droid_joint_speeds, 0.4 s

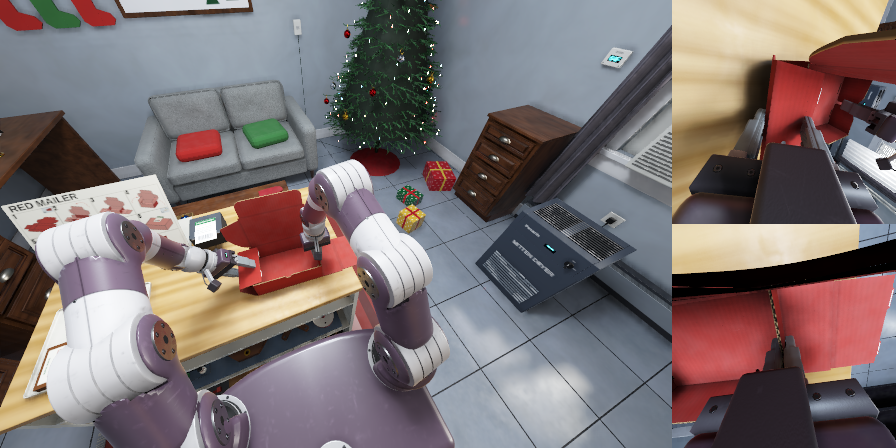R joints -9 33 26 91 -1 26 10, 474 -124 837, 6 0 -100, 0 -100 0, 7. L joints 9 38 20 96 59 43 -60, 479 126 868, 10 -58 -81, -4 -82 58, 52. Torso joints 674. Base. Head -21 49. Camera 14 -26 1547, 61 -23 -76, -36 -93 0

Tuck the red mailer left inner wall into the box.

[0.00, 0.00, 0.00, -0.01, 0.00, 0.01, 0.00, 0.93, -0.18, -0.05, 0.00, 0.06, -0.05, -0.29, 0.16, 0.62, -0.001, 0.000, 0.000, 0.000, 0.00, 0.00]
